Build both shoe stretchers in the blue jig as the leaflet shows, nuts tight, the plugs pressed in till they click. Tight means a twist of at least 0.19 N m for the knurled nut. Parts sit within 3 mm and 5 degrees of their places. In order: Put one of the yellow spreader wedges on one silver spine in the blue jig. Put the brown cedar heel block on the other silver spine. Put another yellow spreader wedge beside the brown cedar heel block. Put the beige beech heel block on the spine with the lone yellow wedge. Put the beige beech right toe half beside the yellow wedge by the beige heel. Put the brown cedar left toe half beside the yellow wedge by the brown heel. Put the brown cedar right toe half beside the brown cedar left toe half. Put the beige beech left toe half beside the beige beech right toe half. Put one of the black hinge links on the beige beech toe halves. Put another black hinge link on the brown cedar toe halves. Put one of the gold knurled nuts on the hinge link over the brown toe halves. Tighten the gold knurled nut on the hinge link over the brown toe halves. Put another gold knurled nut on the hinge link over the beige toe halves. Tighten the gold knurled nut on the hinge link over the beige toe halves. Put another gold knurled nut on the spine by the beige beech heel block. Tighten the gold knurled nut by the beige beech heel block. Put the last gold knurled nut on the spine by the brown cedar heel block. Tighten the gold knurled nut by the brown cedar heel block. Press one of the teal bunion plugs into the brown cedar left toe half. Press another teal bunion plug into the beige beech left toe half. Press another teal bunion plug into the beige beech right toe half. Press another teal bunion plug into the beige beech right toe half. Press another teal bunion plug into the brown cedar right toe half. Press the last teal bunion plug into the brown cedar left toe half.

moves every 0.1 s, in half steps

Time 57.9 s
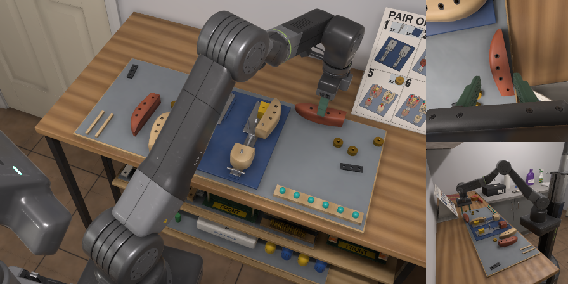C551 R575729471500600500541500591056e507633418

R523510504499470499500
R509506502501484499500
hold
hold
hold
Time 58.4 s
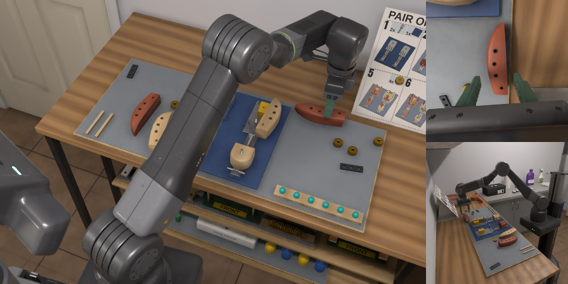C551 R577730472500600500532500595056e509636419

R499510499
R497522497
R497532497
R499536499
R497530500
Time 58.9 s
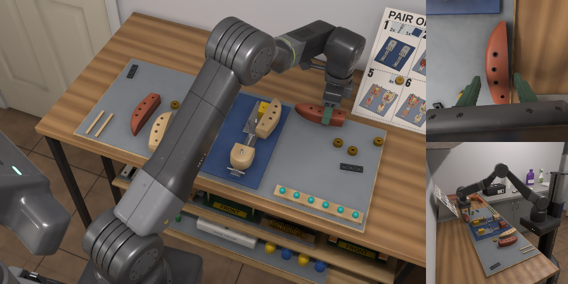C551 R577738472500600500532500595056e510639421

R497518500
R497508497
hold
hold
R497496500500500500460
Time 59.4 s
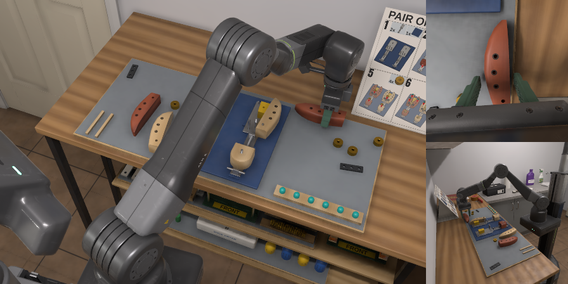C551 R577740472500600500532500595056e511639422

R497498500500500500460
R499498499500500500460
R499498499500500500460
R499498499500500500490
R497498500500500500490
R497498500500500500490
hold
R497498497
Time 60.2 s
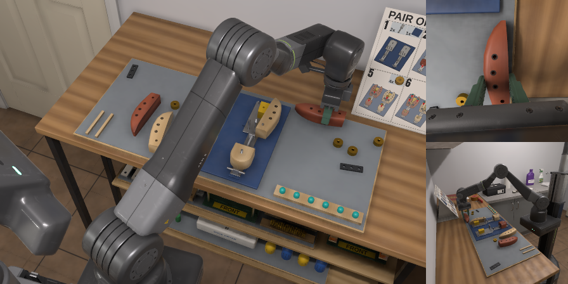C551 R577740472500600500532500595037e511640422

hold
hold
hold
hold
R499480499
R493460499500504500500
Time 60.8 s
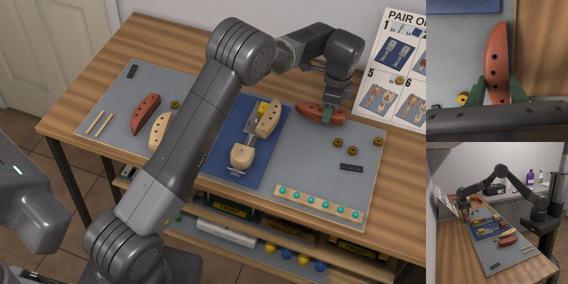C551 R577737472500600500532500595037e511639421

R468438503500516500500
R438428506500530500500
R413434508499544499500
R397450510500552500500
R389464513500556500500
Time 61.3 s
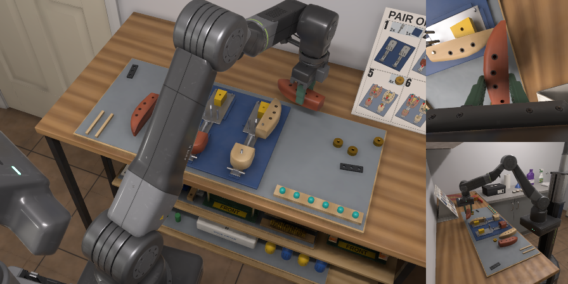C551 R556722474500600500565500576037e497626416

R387472512500558500500
R386480513500558500500
R385484512499558501500
R385490512500560503500
R385494512501560501500
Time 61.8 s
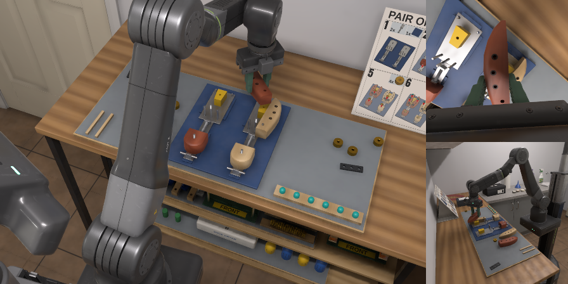C551 R525718478500600499596500530037e479616412

R385498512500560500500
R386504513500560500500
R396512511501554501500
R408516509501548501500
R434516505500536503500
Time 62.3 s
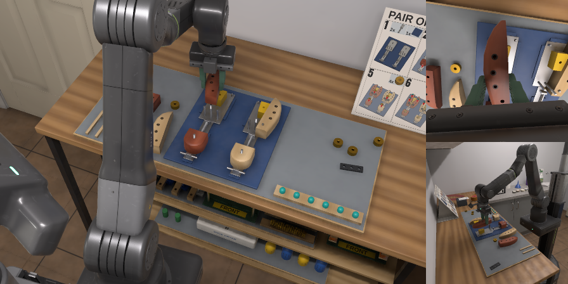C551 R496721482500600499598500479037e466612410

R462514504500522500500
R483508501500510500500
hold
hold
hold
hold
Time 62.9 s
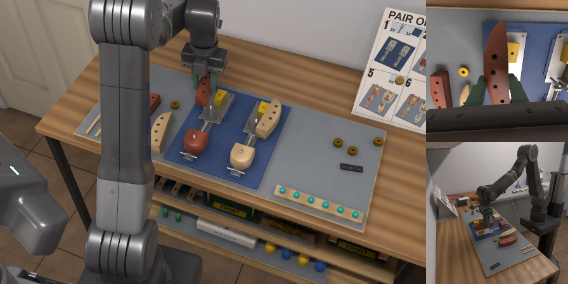C551 R493723482500600499596500473037e464612411

hold
R501500499
hold
R501498499
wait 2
R500510497
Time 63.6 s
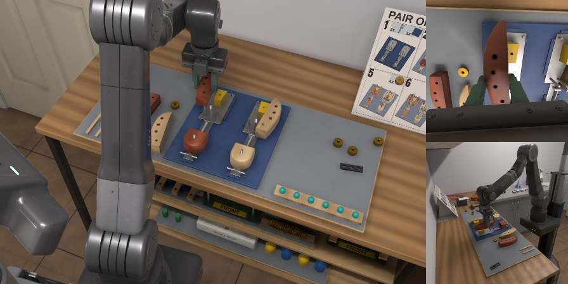C551 R493723482500600500596500473037e464613411

R500522497
R500520497
R499512499
R500510500
R501514499
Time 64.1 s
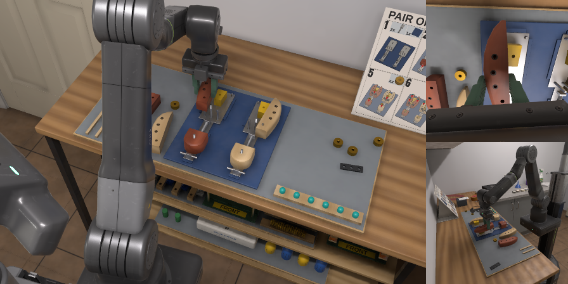C551 R493728482500600499596500473037e464614414

R500516497
R500518497
R500520497500502500500
R501520499500504500500
R501516499
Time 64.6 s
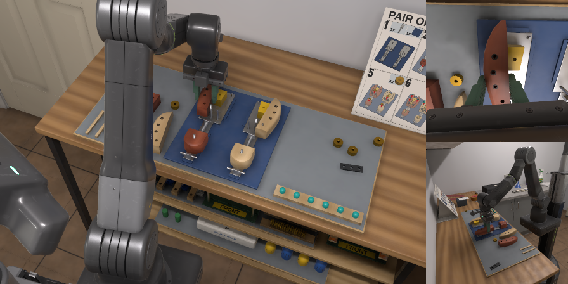C551 R493734482500600499596500471037e465616417

R499514499
R499514499
R500512497
R500506497
hold
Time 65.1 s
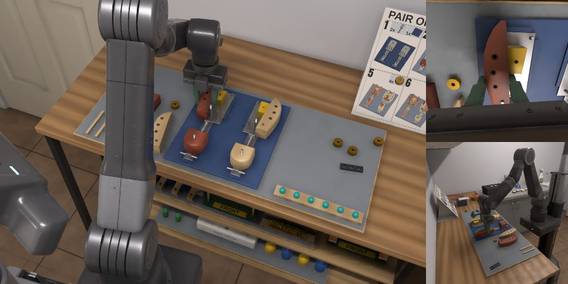C551 R493737482500600499596500471037e465617418

R500500500500502500500
hold
hold
R500500497500500500510
hold
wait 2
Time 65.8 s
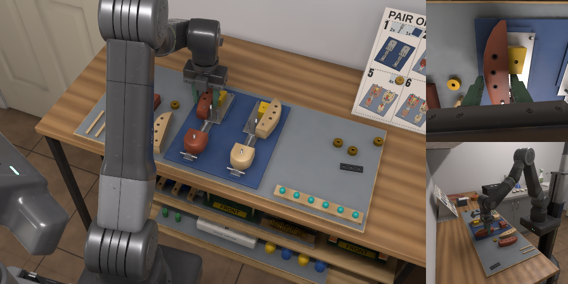C551 R493737482500600499596500471047e465617419

hold
hold
R500482500
R499464499503496500509
R490454496503482500500
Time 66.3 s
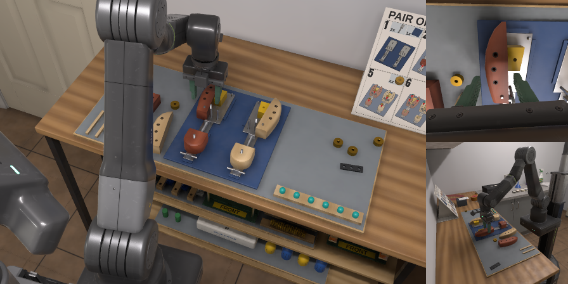C551 R493732482500600500596500474056e465616416

R481456497500464500500
R472468499500446500500
R466482496500432500500
R464490495500428500500
R463494496500428500500
